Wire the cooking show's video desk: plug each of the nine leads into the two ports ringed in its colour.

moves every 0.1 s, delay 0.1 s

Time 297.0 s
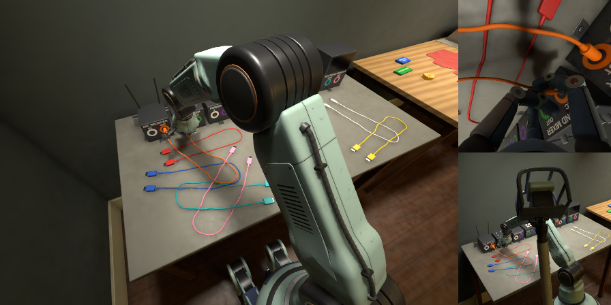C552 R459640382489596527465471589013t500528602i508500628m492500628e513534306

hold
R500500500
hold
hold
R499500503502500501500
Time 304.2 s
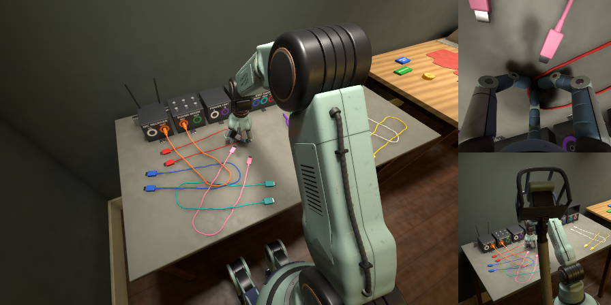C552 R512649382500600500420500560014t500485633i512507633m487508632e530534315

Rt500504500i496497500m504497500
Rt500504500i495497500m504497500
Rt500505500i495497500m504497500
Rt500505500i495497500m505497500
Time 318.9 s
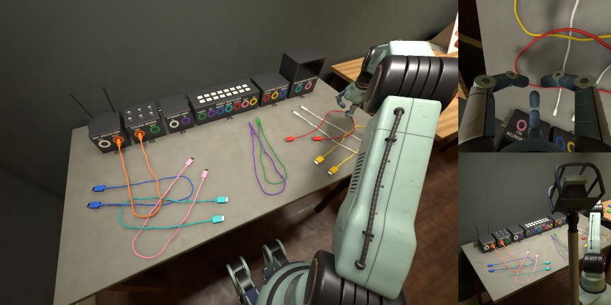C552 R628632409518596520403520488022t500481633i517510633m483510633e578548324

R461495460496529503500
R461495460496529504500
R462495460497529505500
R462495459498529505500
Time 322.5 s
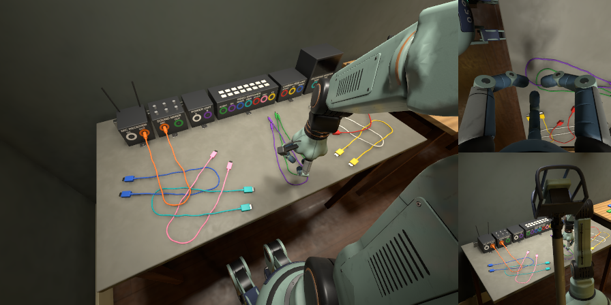C552 R556623333500600500513500599022t500481633i517510633m483510633e543507264

hold
hold
R503505499
R507512497
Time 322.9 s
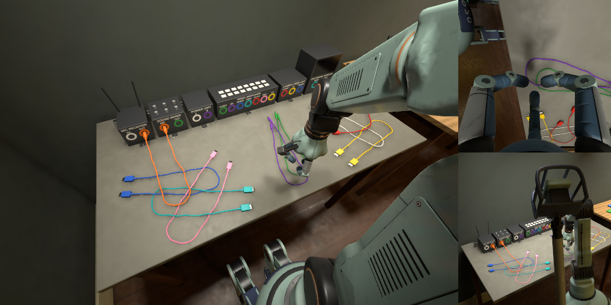C552 R556623333500600500513500599022t500481633i517510633m483510633e543507264

R512521494
R514526493
R513523494
R509516496
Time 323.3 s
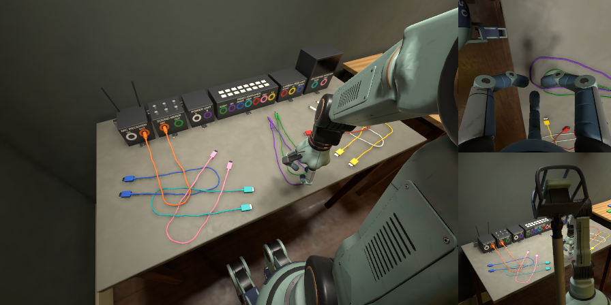C552 R561632331500600499514501599022t500481633i517510633m483510633e544508269

R504508498
R501502500500500500500
hold
hold
R497508501
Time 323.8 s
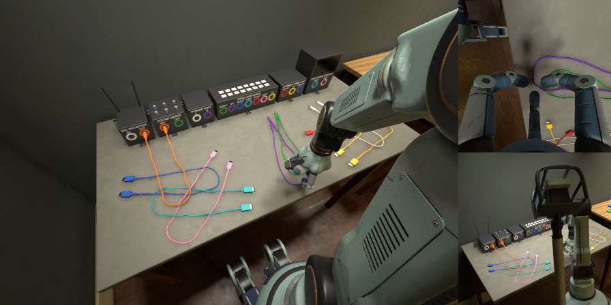C552 R563635330500600499514501599022t500481633i517510633m483510633e545509273

R493517501
R492525502
R493529501
R495523501
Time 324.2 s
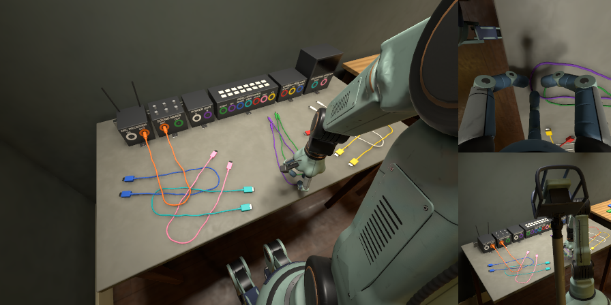C552 R560643330500600499514501599022t500481633i517510633m483510633e546511281

R498514500
hold
R500501500
hold
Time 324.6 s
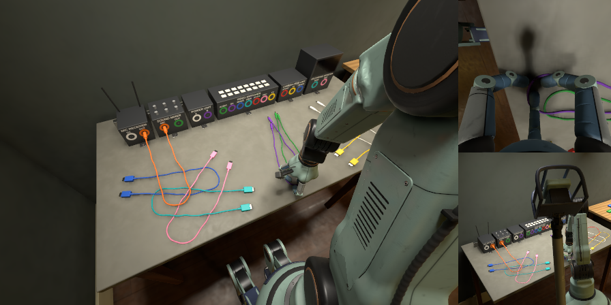C552 R559649330500600499514501599022t500481633i517510633m483510633e546513285

hold
R500501500t500506500i496498500m504498500
hold
Ri496498500m504497500
Rt500504500i496497500m504497500
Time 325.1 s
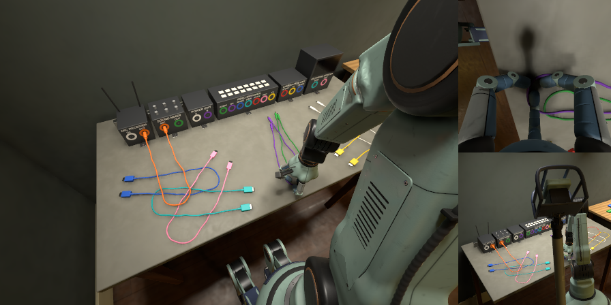C552 R559649331500600499514501599016t500485633i515509633m485508633e546513285

Rt500504500i496497500m504497500
Rt500504500i496497500m505498500
Rt500505500i495497500m505498500
Rt500505500i495497500m505497500
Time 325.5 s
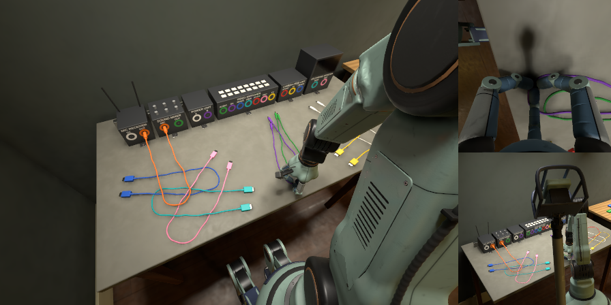C552 R559649331500600499514501599007t500489633i511506633m489506633e546513285

Rt500506499i495497499m505497499
R500500501t500501499i499499499m506496499
R500496501t500502498i498499498m502498498
R501489504t500505497i494497496m505497496
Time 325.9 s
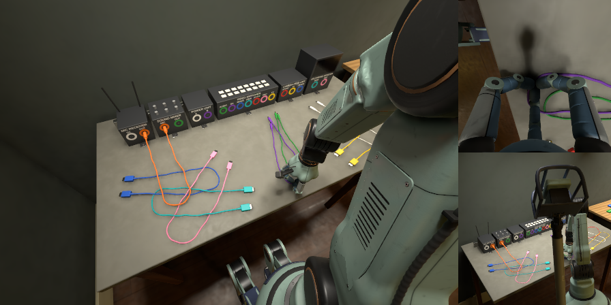C552 R559648331500600499514501599004t500491635i509506635m492505635e546513285

R501479512t500508495i492495494m508496493
R502470522t500509494i491494493m509494492
R503460533
R504453539
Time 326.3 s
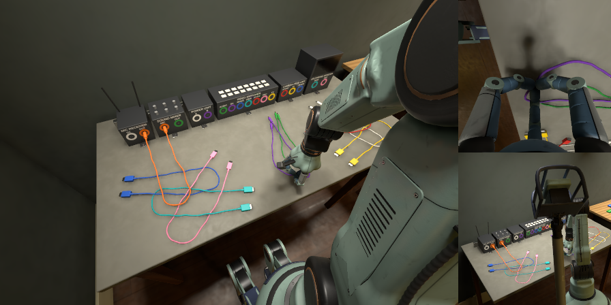C552 R560640336500600500514500599002t500492634i508506633m492505634e546511280

R504449543t500507495
R503448542
R503446540
R502445537
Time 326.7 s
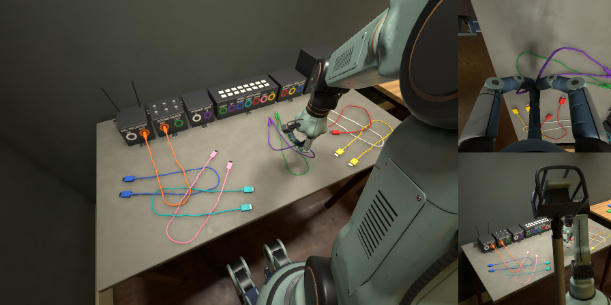C552 R561618354500600499514501599002t500492634i508505633m492505634e546511280

R500444532
R498442527
R497441522
R497441519
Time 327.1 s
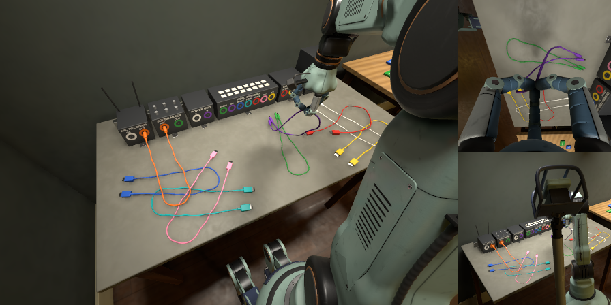C552 R561593368500600499514501599002t500492634i508505633m492505634e547512284

R496442517
R496443515
R497452510501500500500
R499461506503500500500
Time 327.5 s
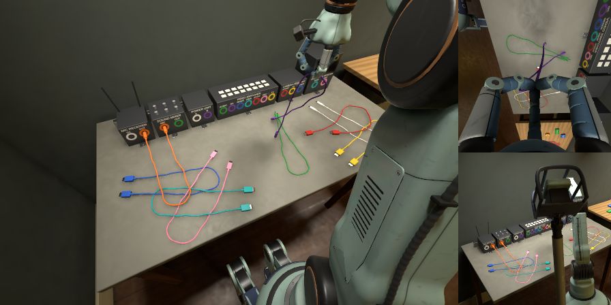C552 R560568375500600500514500599002t500492634i508505633m492505634e548515289

R499464503506500500500
R499465502509500500500
R499460500510500500500
R500457500510500500500
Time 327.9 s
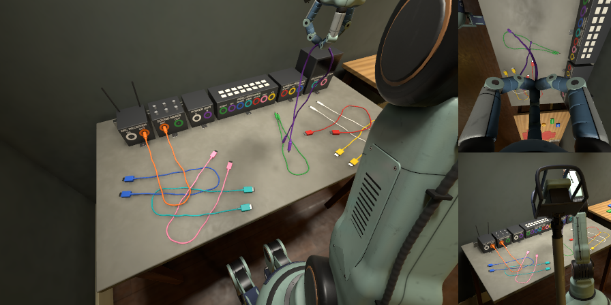C552 R559551378500600508514492599002t500492634i508505633m492505634e548515290

R500465500508500500500
R500477500505500499500
R500489500
hold
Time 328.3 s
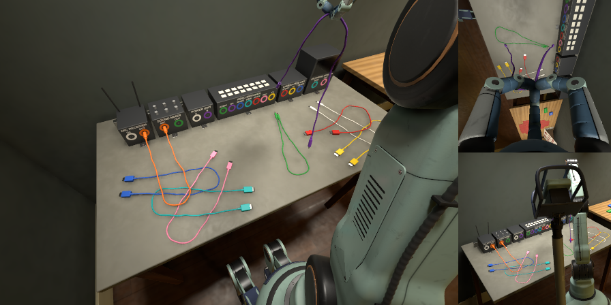C552 R559536378501598520514480597002t500492634i508505633m492505634e548514288

hold
hold
hold
hold
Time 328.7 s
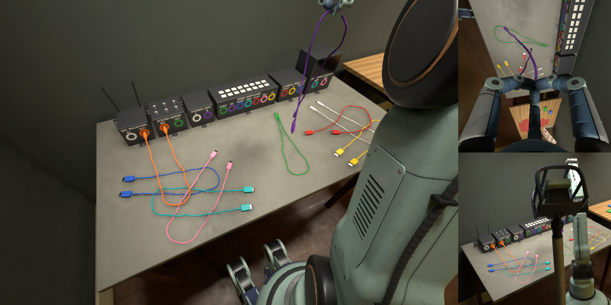C552 R559535378501598520514480597002t500492634i508505633m492505634e548514288

R501501501
hold
hold
hold
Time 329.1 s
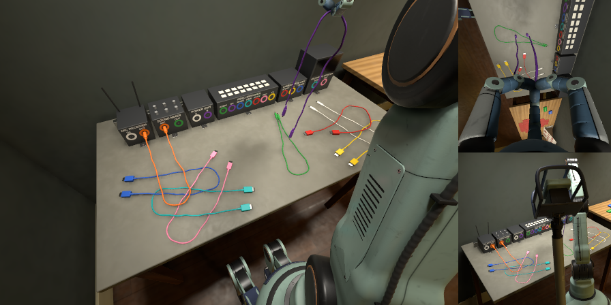C552 R560535378501598520513480597002t500492634i508505633m492505634e548514289

hold
hold
hold
hold
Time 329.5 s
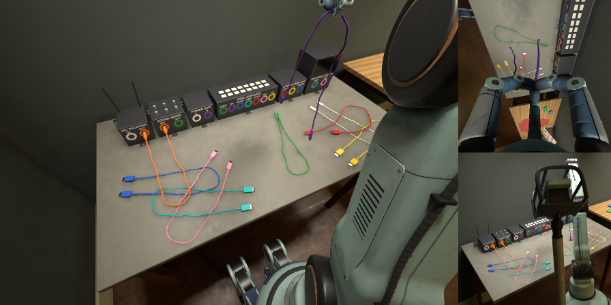C552 R560535378501598520514480597002t500492634i508505633m492505634e548514289

hold
hold
hold
hold
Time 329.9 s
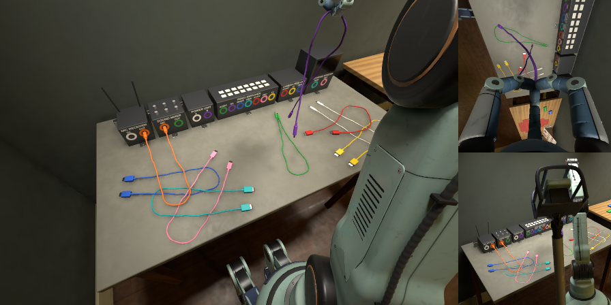C552 R560535378501598520513480597002t500492634i508505633m492505634e548514289

hold
R497500500500498500500
R493500501500496500500
R488499502500492499500
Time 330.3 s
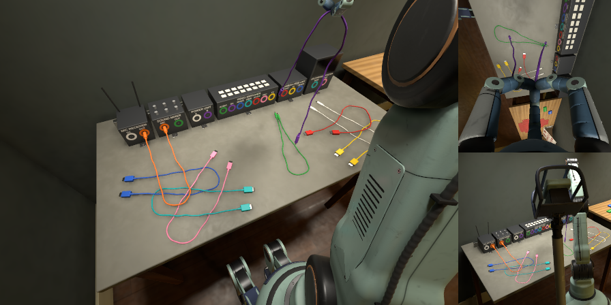C552 R559535378501598520512480597002t500492634i508505633m492505634e548514289

R482500504500488498500
R477500505500485498500
R473500506500482498500
R468500506502479497500
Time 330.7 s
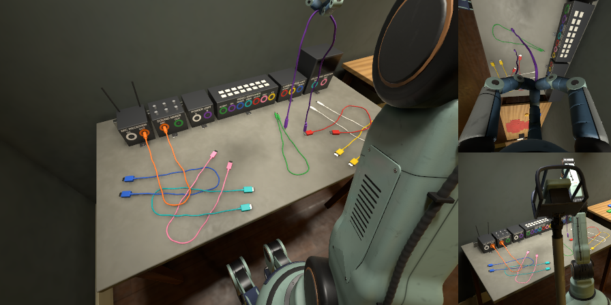C552 R552535380500598520496480598002t500492634i508505633m492505634e547515290

R463499507503475496500
R459499507505472496500
R456500509507470496500
R456500508506470496500
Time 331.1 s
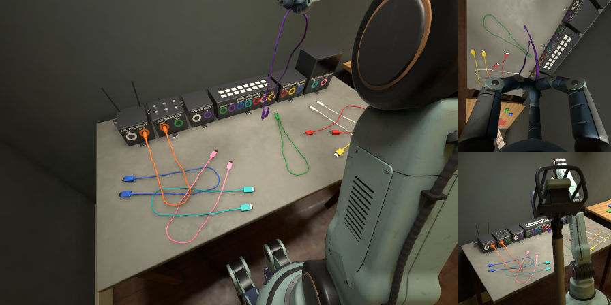C552 R536535383497597524459477588002t500492634i508505633m492505634e543516291

R457501508505472495500
R461507508504474495500
R465513506502477496500
R473516504500481496500
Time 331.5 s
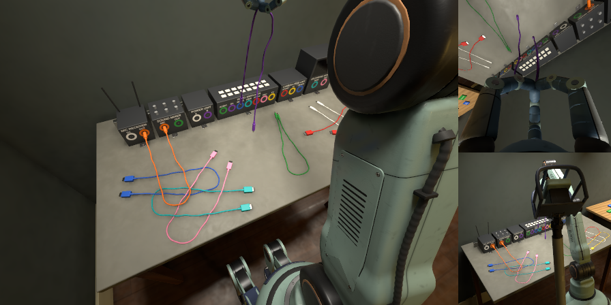C552 R517537387493595529424476561002t500492634i508505633m492505634e539517293

R480517503498484496500
R489517501495487496500
R498517499492490496500
R509520496489494496500
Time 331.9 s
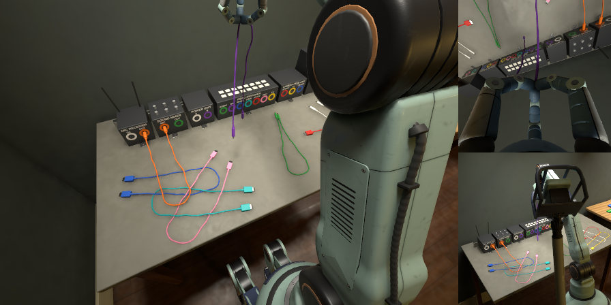C552 R508544388492597524410483541002t500492634i508505633m492505634e536519296

R518524492488496495500
R525526490489498496500
R530528488490500497500
R535529486492501497500
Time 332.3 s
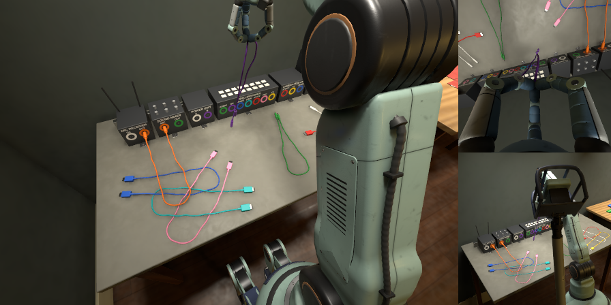C552 R514554384497600507407495536002t500492634i508505633m492505634e536521300

R539531485495500498500
R542533483
R544534482
R543537483
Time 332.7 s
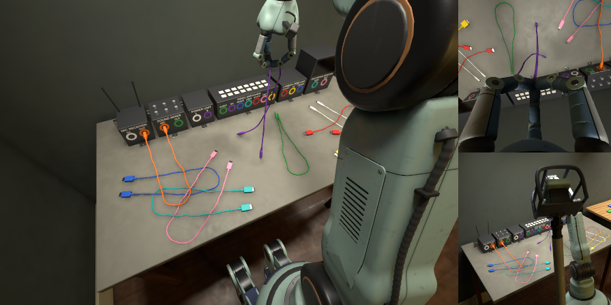C552 R531568377499600499407500536002t500492634i508505633m492505634e542516291

R543542484
R542544484
R541544483
R540545484
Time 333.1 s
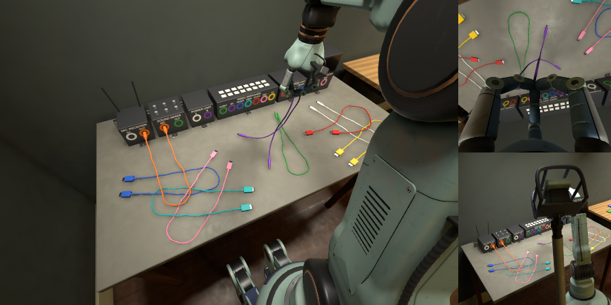C552 R550586370499600500407499536002t500492634i508505633m492505634e545512283

R539546485
R538546485
R537546485
R535545486
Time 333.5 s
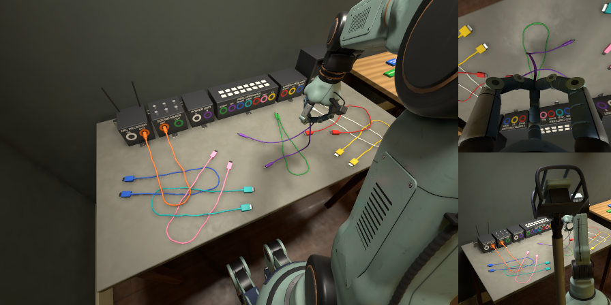C552 R568606363499600500407499536002t500492634i508505633m492505634e548512284

R532544487
R530543488
R529541489
R524536491500500499500
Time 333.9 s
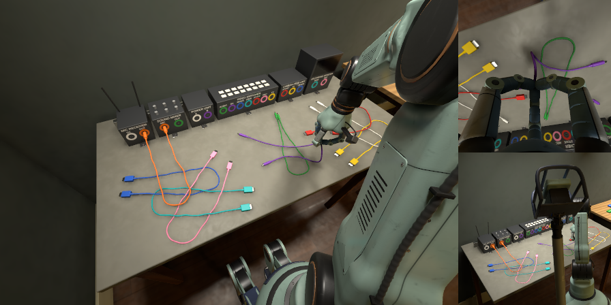C552 R582626356499600499407499536002t500492634i508505633m492505634e553515290

R520531492
R515525494
R512521495
R511519496
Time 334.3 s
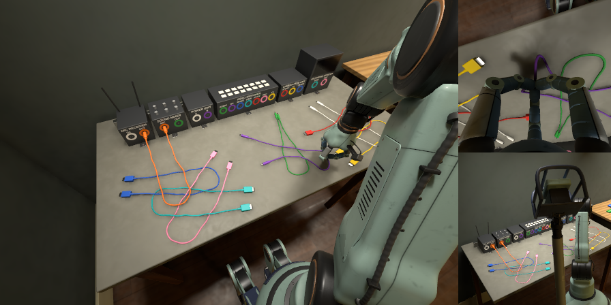C552 R591640353499600499407499536002t500492633i508505633m492505634e558519297

R509516496
R505509498
hold
R500500500
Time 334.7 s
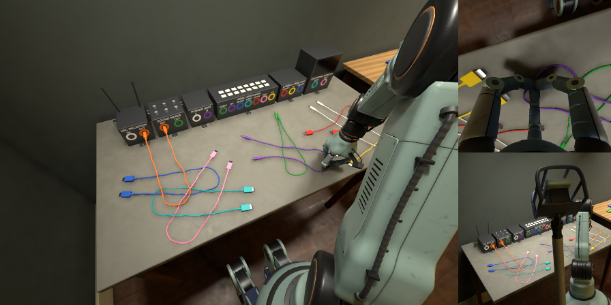C552 R595647351499600499407500536002t500492633i508505633m492505633e561521301

hold
hold
R500501500t500503496i496497495m505497495
Rt500495498i503501498m497502498
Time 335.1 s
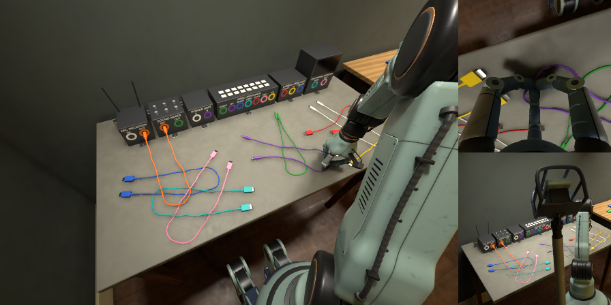C552 R595647351500600499407500536002t500492633i508505633m492505633e561521301

R500500500t500490499i508504499m492505499
R500496500t500489500i509504501m491505500
R500489500
R500482500i503502501
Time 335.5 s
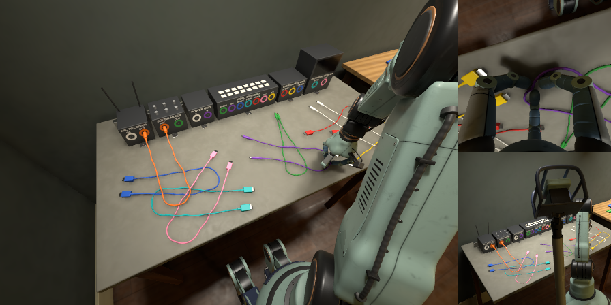C552 R595646351500600499407500536018t500482632i515508632m485509632e561521300

R498475500t500499500
R494472501500499501500
R483479503500496502500t500501500
R472490506501493503500
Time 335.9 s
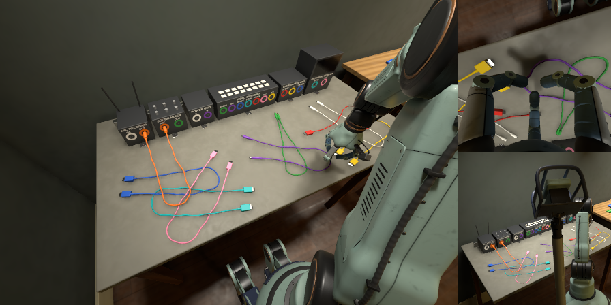C552 R593635352499600500406499535023t500480632i516510633m483510633e558517295

R458498508501490505500
R449502509501488506500
R442504510501487507500
R440503511501486508500
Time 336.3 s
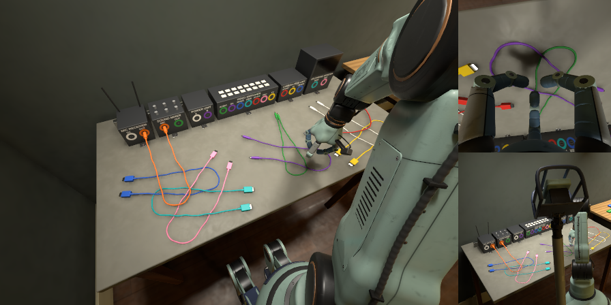C552 R570634356491600500402491517022t500481632i516510633m483510633e552516293

R439503512501485508500
R439503511501486508500
R444503510500487507500
R452503509500489506500
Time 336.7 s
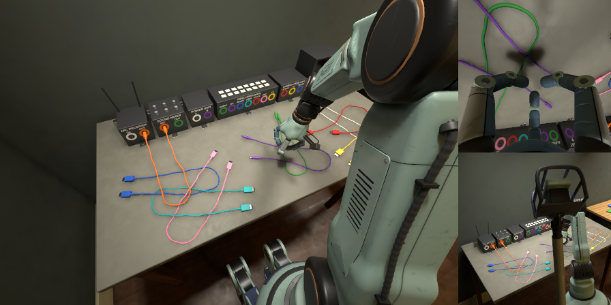C552 R547635360482598499402482499022t500481632i516510633m483510633e548517294

R466502507500492505500
R480501504500495504500
R491501502
hold
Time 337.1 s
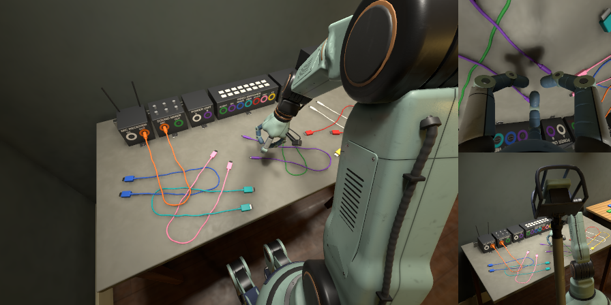C552 R534636363476597496404476488022t500481632i516510633m483510633e544519298

R500500500
hold
Rt500504505
Rt500515505
Rt500520496
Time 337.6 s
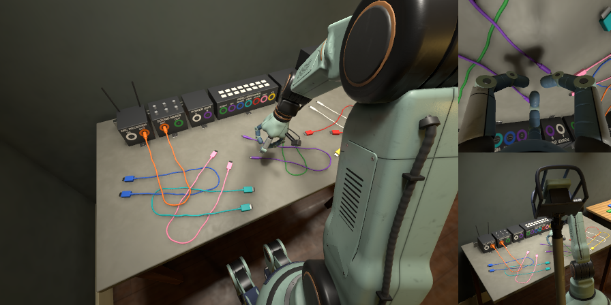C552 R534636363476597496404476488021t500483635i516510633m483510633e544519298

Rt500526483
Rt500526480
Rt500523478
Rt500519479
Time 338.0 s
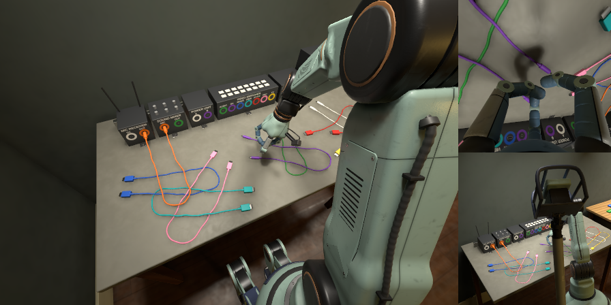C552 R534636363476597496404476488021t500517617i516510633m483510633e544519298

Rt500511485
hold
hold
R499506496500504500500
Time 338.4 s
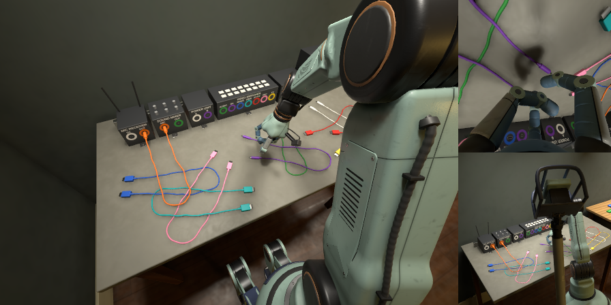C552 R534636363476597496404476488028t500528602i516510633m483510633e544519298

R498514492500508500500
R498522489501511500500m501500500
R498528488500513500500
R499524492500509500500
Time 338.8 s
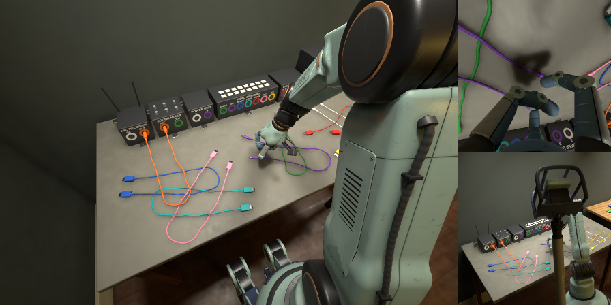C552 R533643359476597500403476501028t500528602i516510633m483510633e544519298

R500515497
R500507499
R500502500t500500499
hold
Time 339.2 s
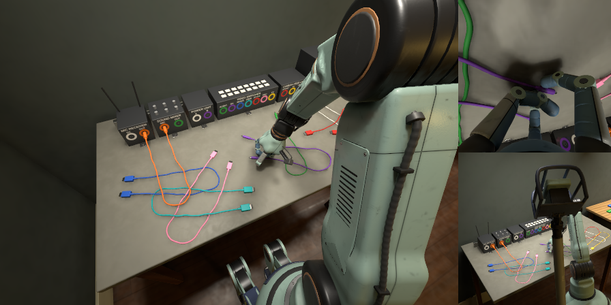C552 R533649357476597501403476506028t500528602i516510633m484510633e544521301

hold
Rt500500501i491494502m509494502
Ri487492495m513492495
Ri487492494m513492494
Ri486491489m514491489
Ri485493487m515493487
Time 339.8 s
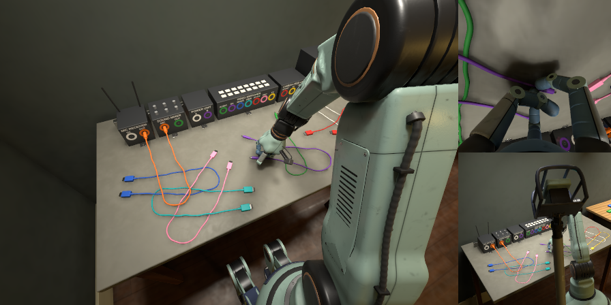C552 R533649357476597501403476506015t500528602i509503632m491503632e544521301

Ri484495487m515495488
Ri485498489m515498489
Rt500500499i485500490m515500490
hold
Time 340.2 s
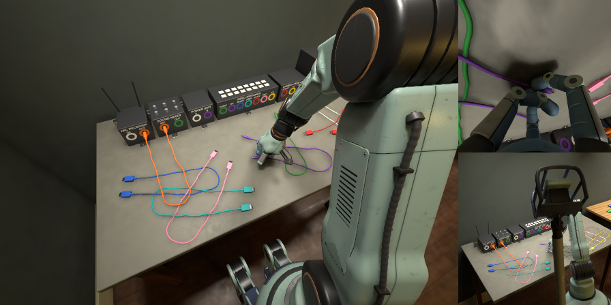C552 R533649357476597501403476506013t500528602i508499629m492499629e544521301

hold
R500495500
R500487500
R500473500
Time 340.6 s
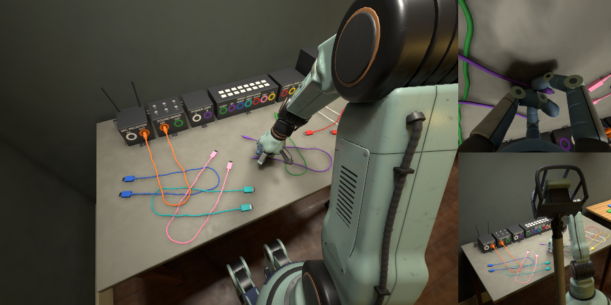C552 R533648357476597501403476506013t500528601i508499630m492499629e544521300

R499461501
R497455506500504500500
R494458513500511500500
R489472523499519500500
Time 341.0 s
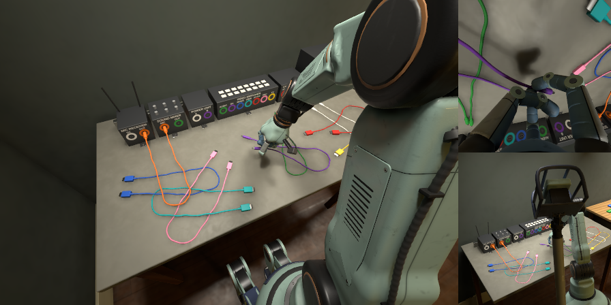C552 R532633359476597502403476508013t500528601i508499630m492499629e544515291

R484488533499525501500
R480497541500531501500
R478499544501534501500
R477500545501536501500
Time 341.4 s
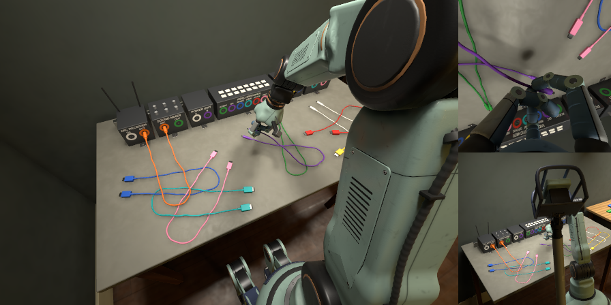C552 R526625372478597510413476542013t500528601i508499630m492499629e542517293

R478501544501534501500
R480506542501530500500
R482513539501524500500
R485523532501515501500
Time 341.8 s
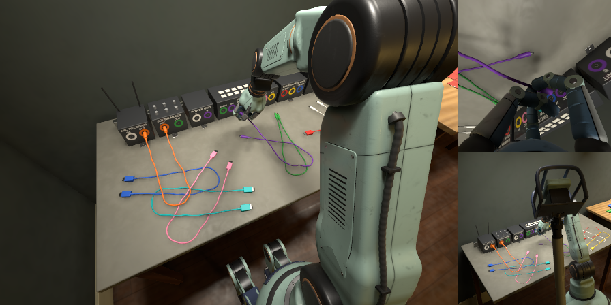C552 R517626392486597519444476579013t500528601i508499630m492499629e538524304

R488530526
R491525520
R494514514501500500500
R497506507
